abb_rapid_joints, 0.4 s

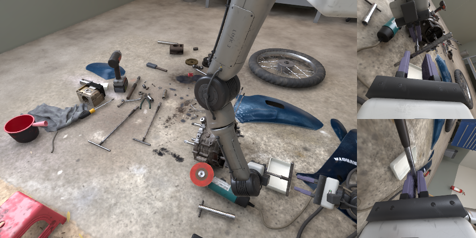R joints -2 17 -58 52 79 -70 -67, 34 -105 141, -72 49 -49, -55 3 84, 8. L joints -9 2 -23 46 -102 79 -106, 91 13 172, -42 -87 -25, -79 22 56, 30. Torso joints 11. Base. Camera 541 -349 839, -73 -11 -68, -16 99 0
T_ROB_R: MoveAbsJ [-2.2,16.9,-57.9,52.2,78.8,-70.5,-67.0], vmax, fine, tool0;
T_ROB_R: g_MoveTo 8.4;
T_ROB_L: MoveAbsJ [-9.2,2.1,-22.8,46.4,-102.5,79.0,-106.3], vmax, fine, tool0;
T_ROB_L: g_MoveTo 30.0;
Set_torso [11.1];
Set_base [0.0,0.0,0.0];

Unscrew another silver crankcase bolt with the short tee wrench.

T_ROB_R: MoveAbsJ [-2.3,17.2,-57.9,52.4,78.9,-70.6,-66.9], vmax, fine, tool0;
T_ROB_R: g_MoveTo 0.0;
T_ROB_L: MoveAbsJ [-7.7,0.2,-26.7,41.5,-100.1,75.3,-151.2], vmax, fine, tool0;
T_ROB_L: g_MoveTo 0.0;
Set_base [0.0,-0.1,0.0];
